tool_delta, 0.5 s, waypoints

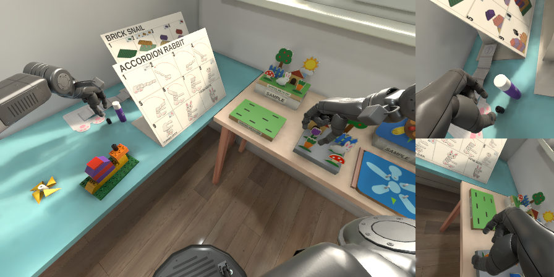R 314 340 304, 0 100 -1, -39 0 92, 28, tips 15 17 124, 15 76 125, 6 44 74, -10 40 66, -21 39 60. L -378 458 489, 1 100 -1, 7 -1 -100, 16, tips 15 -25 125, 16 -69 125, 6 -43 74, -10 -40 66, -22 -39 59. Base. Camera 1272, 4 78 62, 100 -6 0

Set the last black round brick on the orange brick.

R500499499500500500500t500500500i500501500m500500500r500500500l500500500 L499499555502499500499t500500499i500500500m500500500r500500500l501500499 B500500500
